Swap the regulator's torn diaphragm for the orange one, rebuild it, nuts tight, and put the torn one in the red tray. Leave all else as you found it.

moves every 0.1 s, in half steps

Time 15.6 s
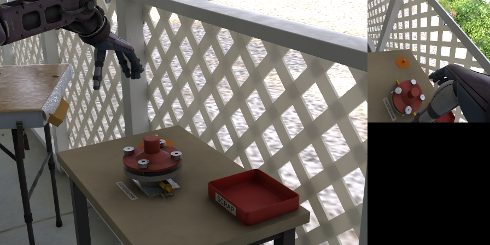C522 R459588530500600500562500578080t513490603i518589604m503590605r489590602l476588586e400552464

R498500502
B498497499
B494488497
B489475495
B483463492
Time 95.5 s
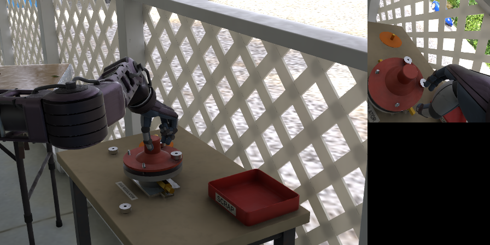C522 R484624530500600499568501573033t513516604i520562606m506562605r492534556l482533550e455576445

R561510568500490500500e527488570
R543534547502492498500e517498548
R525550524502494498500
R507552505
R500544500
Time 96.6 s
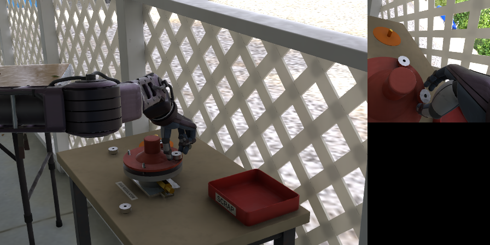C522 R492635538500600500564500577033t513517604i520562606m506562605r492534556l482533550e460577456

R509498470t500502500i500498500m500499500r500500499l501500500
R496498468m500499500r500500501
R467498496i500501500r500500501l500500501
R441500535
R461500562t500499500i501493499
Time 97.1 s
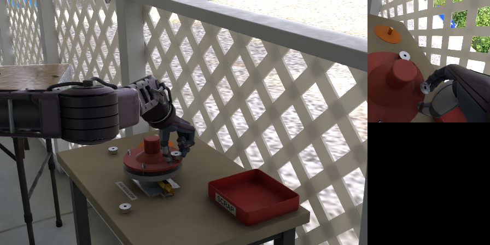C522 R490635536501600500565499576034t513519604i519567606m505564606r492534556l482533550e459578453

R499500559i501491499
R547496514i500498500m500495499e507494527
R565498466m500499500e495496485
R533498439
R493500440i500501500
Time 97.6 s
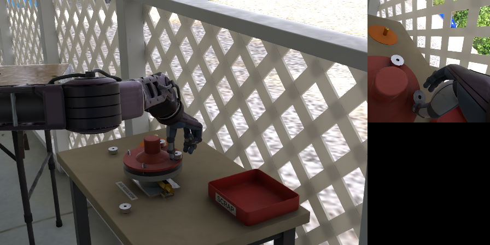C522 R496635537500600500564500576033t516515605i520560605m505560605r492534556l482533550e460577456

R445500488t496504500
R429498535t499501500
R457498565
R499498561i500491499
R547498514i500497500m500495499
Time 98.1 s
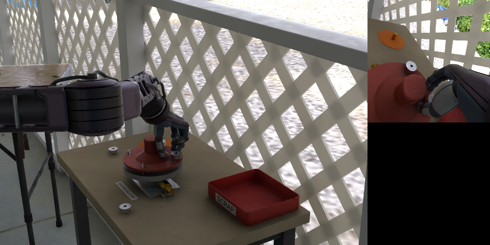C522 R488635542500600500564500576030t512518604i520561605m505561605r492534556l482533550e461577459

R565500466i500499500m500499500
R535500437i500501500e487502450
R493500440
R445500488t496505499
R429498535t499502500
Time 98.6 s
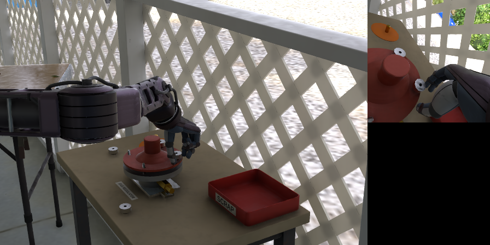C522 R492635533500600500565500576032t512518604i519564606m505560605r492534556l482533550e459577452

R457498565
R499498559t501500500i501491499
R547496514i500497500m500495499
R565498466i500499500m500499500
R535500439
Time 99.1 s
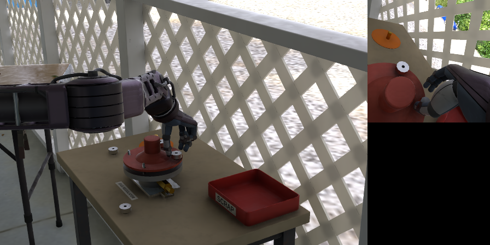C522 R493634541500600500564500577033t521514605i520560605m505560605r492534556l482533550e461577459

R493500440t494505500i500501500
R447500487t495504500e491496471
R429498535t498501500
R455498565i501497500
R497500560i501491499m501497499
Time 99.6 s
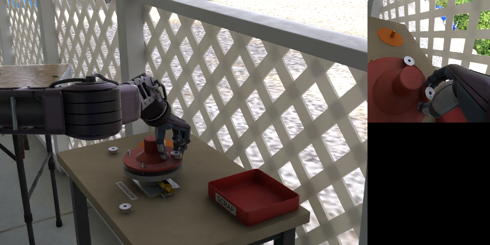C522 R487635539500600500565500576032t512518605i520562605m505564606r492534556l482533550e460577456

R547496514i500497500
R567498465i500499500
R535500439i500501500
R493500440
R445500488t497504499
